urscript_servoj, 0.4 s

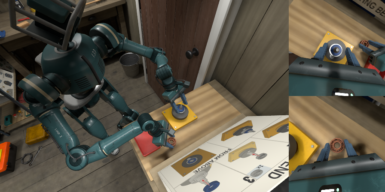R joints 64 20 -70 87 -138 73 42, 590 -27 37, 52 19 -83, 34 -94 0, 46. L joints 57 30 -49 104 -138 93 40, 561 131 118, 54 -10 -83, -20 -98 -1, 58. Torso joints 365. Base. Camera 666 -283 792, -37 46 -81, 84 53 -8
servoj([1.1096, 0.3491, -1.2149, 1.5217, -2.4069, 1.2740, 0.7410]) # right
rq_move(148) # right
servoj([0.9959, 0.5266, -0.8480, 1.8230, -2.4159, 1.6157, 0.6985]) # left
rq_move(121) # left
set_torso([0.365])
set_base([0.000, 0.000, 0.0000])

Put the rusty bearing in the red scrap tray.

servoj([1.1627, 0.4376, -1.1598, 1.7087, -2.3229, 1.4016, 0.7525]) # right
rq_move(171) # right
servoj([1.0829, 0.5684, -0.7735, 1.8911, -2.3026, 1.7430, 0.6962]) # left
rq_move(58) # left
set_base([0.000, 0.000, -0.0002])
